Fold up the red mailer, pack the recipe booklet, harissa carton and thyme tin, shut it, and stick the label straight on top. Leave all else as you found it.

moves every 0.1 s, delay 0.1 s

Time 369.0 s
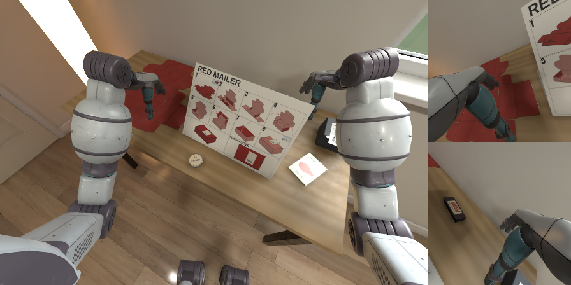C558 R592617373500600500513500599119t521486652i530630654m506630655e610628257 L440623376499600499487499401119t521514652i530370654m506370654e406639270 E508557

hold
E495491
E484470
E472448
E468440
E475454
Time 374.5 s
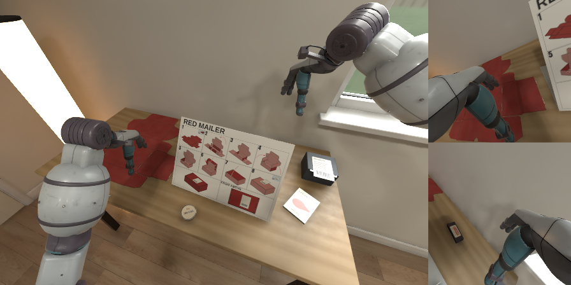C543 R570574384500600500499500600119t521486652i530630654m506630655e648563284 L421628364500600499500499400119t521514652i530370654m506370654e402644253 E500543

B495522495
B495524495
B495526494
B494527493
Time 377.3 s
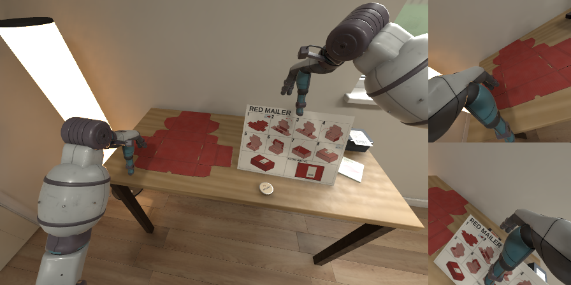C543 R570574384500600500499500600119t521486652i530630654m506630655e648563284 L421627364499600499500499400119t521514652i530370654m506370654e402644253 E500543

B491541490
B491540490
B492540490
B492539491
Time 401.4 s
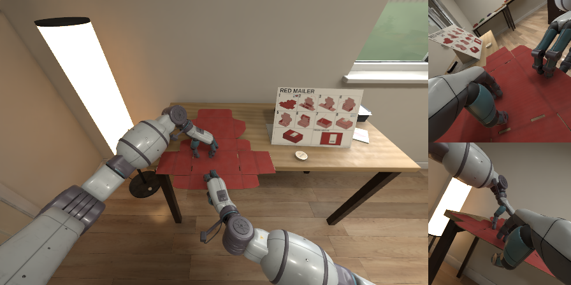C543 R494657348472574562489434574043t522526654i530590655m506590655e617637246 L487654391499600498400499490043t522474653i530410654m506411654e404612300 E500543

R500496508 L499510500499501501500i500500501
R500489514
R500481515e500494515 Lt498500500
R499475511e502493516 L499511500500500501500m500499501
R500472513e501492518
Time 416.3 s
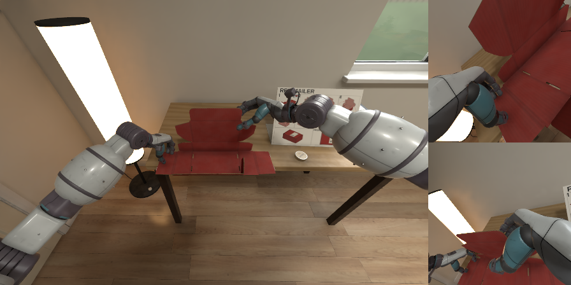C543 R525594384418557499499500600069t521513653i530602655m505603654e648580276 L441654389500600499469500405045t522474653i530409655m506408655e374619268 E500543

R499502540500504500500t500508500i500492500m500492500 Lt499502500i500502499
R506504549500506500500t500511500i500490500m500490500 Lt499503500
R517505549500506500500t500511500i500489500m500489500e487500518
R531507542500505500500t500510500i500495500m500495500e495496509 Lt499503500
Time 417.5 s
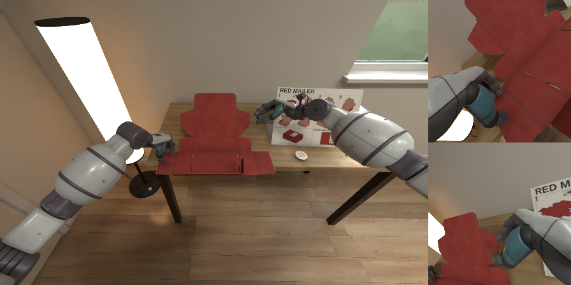C543 R555616414421562504506500600034t522531653i530585655m506585654e642586281 L441654389500600499469499405046t522475653i530409655m506408654e374619269 E500543

R522551494500495494500e497514493
R509550493500496491500
R493548492499498488500
R476540491499500486500
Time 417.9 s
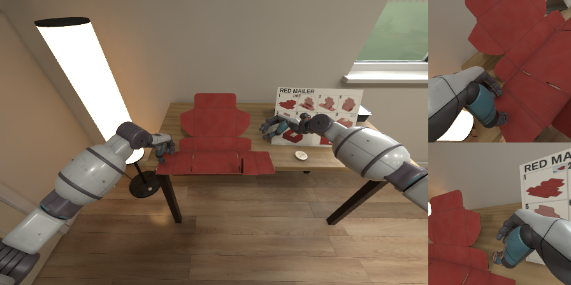C543 R564637411427568500499499600034t522531653i530585655m506585654e641591278 L441654389500600499469499405046t521476653i530409655m506408655e374619268 E500543

R466529493500500487500 Li500501500
R461516493501500491500
R464507490 Lt498504500
R477498479e506498494
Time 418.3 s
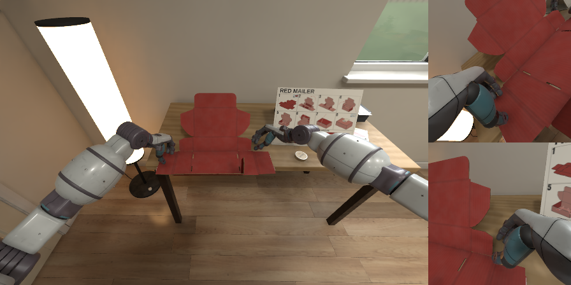C543 R552650407439579499499500600034t522531653i530585655m506585654e638592281 L441654389500600499469499405046t522475653i530409655m506408655e374619269 E500543

R487495468500499502500e516496483
R487492467503498503500e516498480
R477491473505497503500 Lt499503500
R467491484506497500500 Lt501502500i499499500
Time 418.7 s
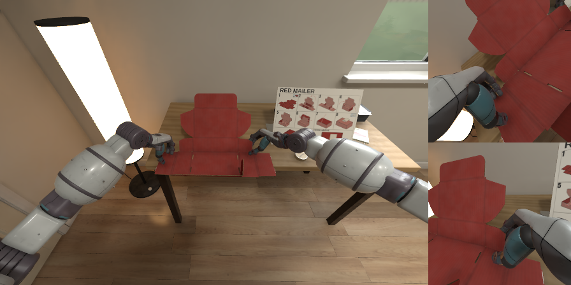C543 R544648396439579501498498600034t522531653i530586655m506585654e642592275 L441653388500600499469499405047t519477653i530410654m506409654e374619269 E500543

R461495493505497498500 Lt502501500
R457497500504497496500 Lt503500500i499497500
R458500505504497494500i500498500 Lt504499501i499497501
R458506509504498492500t500499500e472515522 Lt505498501i500496501
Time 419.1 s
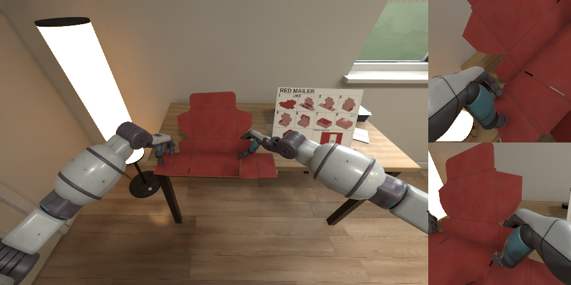C543 R530645392440580505494490599034t521532653i529586655m506585654e639597276 L441654388500600499469499405048t518479653i529411654m506409654e374618269 E500543

R458512511504498492500 Li501495501
R466513508503497493500t503493502i501496499 Lt505496500i501493501
Rt501491502 Lt502497500i502491502
Rt501490502i502496499 Lt501497500i502490502
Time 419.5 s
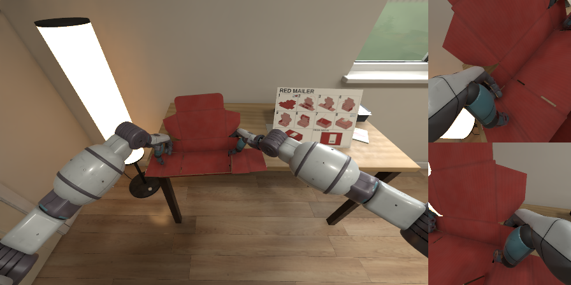C543 R519646396446584508493486599028t521537652i529587655m506585654e630602283 L439654389500600499471499404046t522478654i528414653m504407654e373618268 E500543

Rt501488502i502496499 Li503489502
Rt501488502 Lt500498500i503489502m502502500
R490503500t502488502 Li502488501m503503500
Rt501494501 Lt501499500m503504500
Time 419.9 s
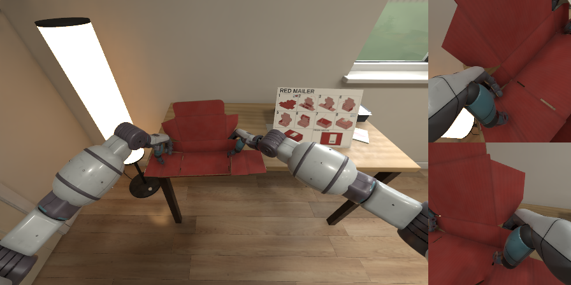C543 R518647396446584508492486599034t522530653i530583654m506585654e629602283 L439653389501600500471500404046t521475654i530412655m504405655e373619268 E500543

R496498494t501493501i501505500m500504500 Lt501502500i501486501m503503500
R497492482501498497500i501507500m500505500 Lm504503500
R497491478502495496500t502496500i501508500 Lt501503500i500485501m504504500
R497494486503490494500i500506501 Li499484500
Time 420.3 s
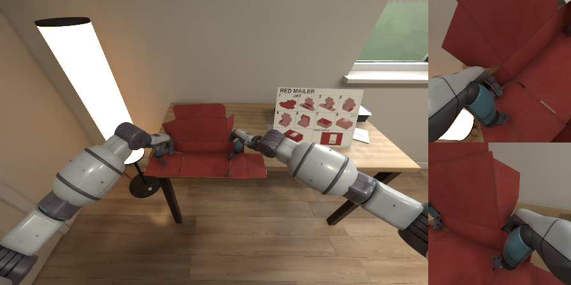C543 R517646392448585507490486598044t521523654i531586654m506588654e631602282 L440653388501600500470500405047t522476653i531411655m505405655e373619268 E500543

R496500496503487491500t500499500i500504501 L503506500t499501500i499484500m503505499
R496502501503485490500t499502500i500503501 L503494501i498485500m502506499
R496503501503484491500t498509499i499498500m500498500 L502484499497500500500
R497501501503484491500t499512498i499495499m500497499 L502478494499499496500i498497500
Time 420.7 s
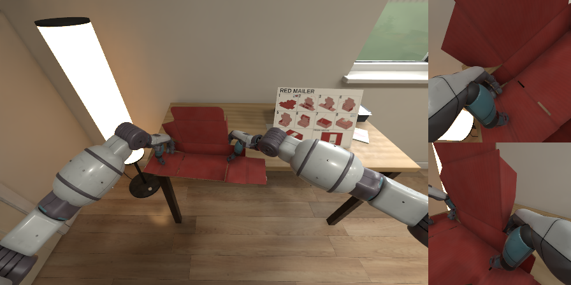C543 R516644388455589502473484595050t523521654i530592655m506590654e633596284 L441653388501600499469499405054t522478653i531398655m507408654e374618268 E500543

R498501499503485491500t499511498i499494499e498480516 L500482486499497492500i499504500
R497500498503485491500t499498500i501500500m500501500 L498489481500494488500i500510500m500499500
R497501499503485491500i500502501 L497495480500493485500i501510500m499497500
R497502500503486491500m500502501 L498498479500493484500i501507500m498497500
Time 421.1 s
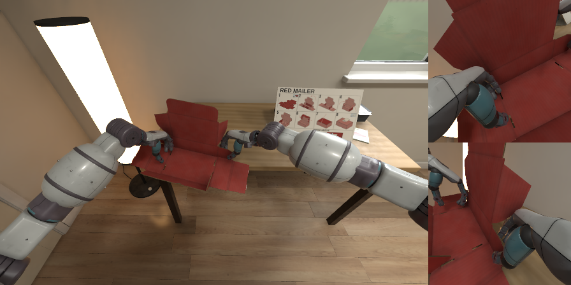C543 R515645387466594498451484586035t522532652i530587654m506588654e632588290 L441645383512599499474502403052t521478653i529399655m508410654e370618263 E500543

R497503500502486492500i500501500 L498498479500493484500i500504500
R497502499502485492500 L498498478500493484500
R497502498502485492500 L499499478500493484500
R497501499503486492500 L501502477500492485500
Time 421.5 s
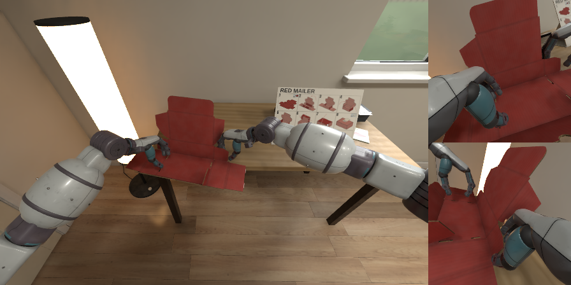C543 R514646387478598496433488573043t521527653i530590655m506590655e629585295 L441644374534594502486507401050t521478653i530407655m506407654e367622249 E500543

R496502498503486492500 L503506476500492485500
R497502499502486491500 L505509475500492486500
R497502499502486491500 L506510475501492486500
R496502498502485492500e489491513 L507510475501492486500
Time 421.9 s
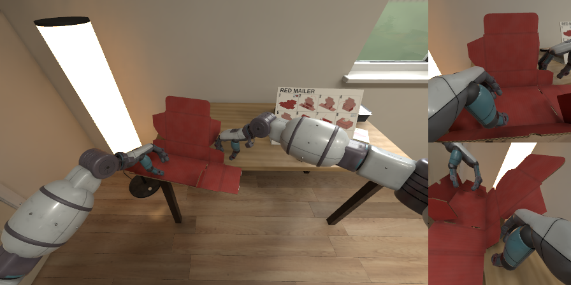C543 R514647386491600497418494557043t521527653i530590655m506590655e626582300 L443645365552585507499509400050t521478653i530407655m506407654e367627233 E500543

R497506498502488493500 L505508480500494489500
R499512500501492495500 L502504490500497494500
R499518500500496498500 L501501498
R500520501
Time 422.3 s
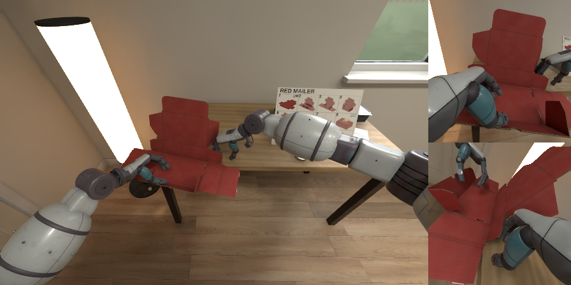C543 R513649386501600499409501542043t521527653i530590655m506590655e622580304 L446647357564576513509510401050t521478653i530407655m506407654e370632220 E500543

R501515500
R500507499
R501506499
R501506499500500499500
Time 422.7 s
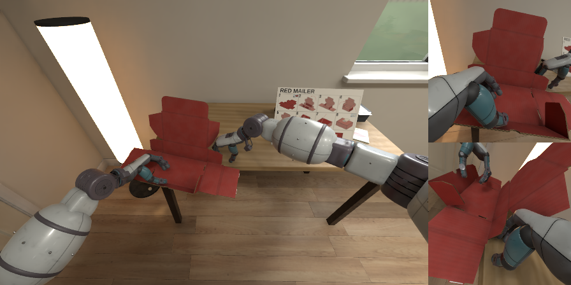C543 R513654386500600499409501541042t521527653i530589654m506589654e620583304 L446647357564576513509510401050t521478653i530407655m506407654e370632220 E500543

hold
hold
L501489503501500503500
Rt501499501i500501501 L502479504503501505500
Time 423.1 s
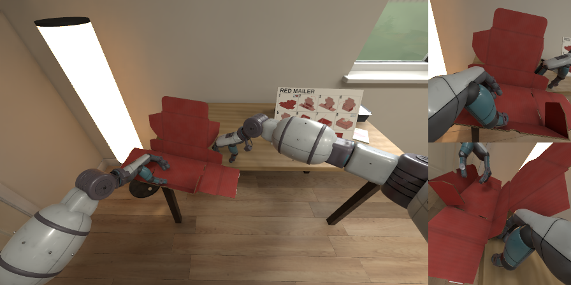C543 R513654386500600500409500541042t521527653i530589654m506589655e621583304 L446647357564576513509510401050t521478653i530407655m506407654e370632220 E500543

L500475500505501508500
L498480492506502510500
L496484484507502512500
Rt501498500i500502500 L495489478508502513500
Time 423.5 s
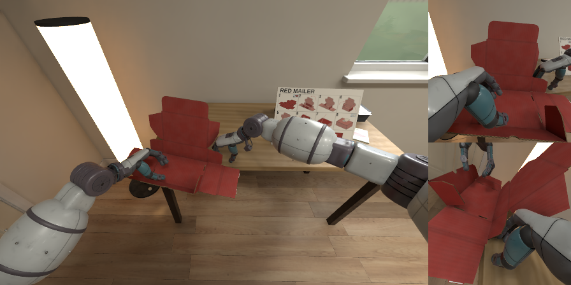C543 R513653386500600500409500541042t521527654i530589655m506589655e620583304 L445638357556581517506517402050t521478653i530407655m506407654e368630222 E500543

L494492476508502514500
L494493476508503514500
L495495478507503513500
L497498480507502513500
